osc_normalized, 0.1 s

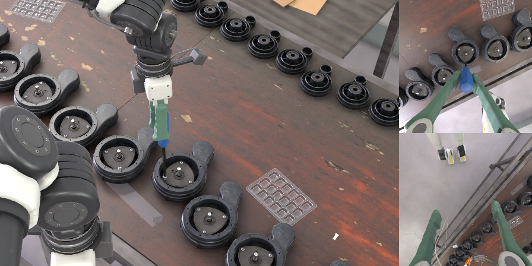R 424 85 406, 0 0 -100, 0 100 0, 124. L 558 550 194, 3 -9 -100, 13 -99 9, 23. Camera 503 -343 1241, 10 64 -77, 99 -12 3

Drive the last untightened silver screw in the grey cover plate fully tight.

[0.000, 0.000, 0.000, 0.000, 0.000, 0.000, -1.00, 0.005, 0.007, -0.001, 0.005, -0.026, -0.294, 1.00]
